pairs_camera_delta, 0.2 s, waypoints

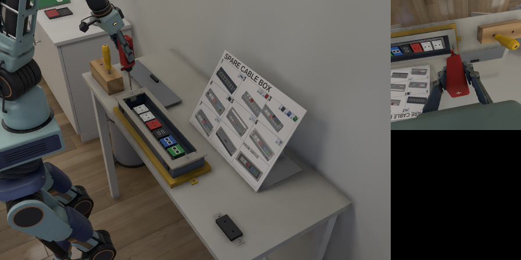R -248 -276 1473, 27 60 75, -62 -49 61, 41. Base. Camera 974, 0 -77 -64

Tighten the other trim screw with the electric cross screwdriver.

position x=+7 y=-5 z=-19 rotation rx=+0.0 ry=+0.2 rz=+0.2 grip=-9 | base forward=+0 left=+0 turn_left=+0.0
